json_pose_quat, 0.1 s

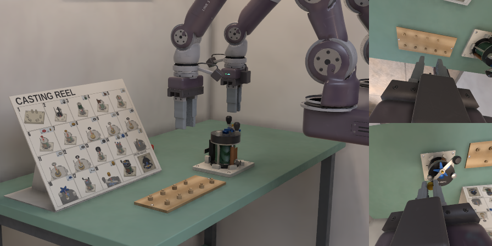R 436 -18 1033, 0 -1 -100, -10 99 -1, 16. L 416 266 1037, -1 1 -100, -1 -100 -1, 32. Base. Camera -415 1456 1348, 56 -80 -21, -82 -58 1
{"right": {"position": [0.436, -0.018, 1.033], "rotation": [0.001, 0.051, -0.999, 0.004], "gripper": 0.016}, "left": {"position": [0.416, 0.266, 1.037], "rotation": [0.003, -1.000, 0.003, 0.003], "gripper": 0.032}, "base": [0.000, 0.000, 0.000]}

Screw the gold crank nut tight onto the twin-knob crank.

{"right": {"position": [0.419, 0.011, 1.024], "rotation": [0.003, 0.094, -0.996, 0.001], "gripper": 0.012}}
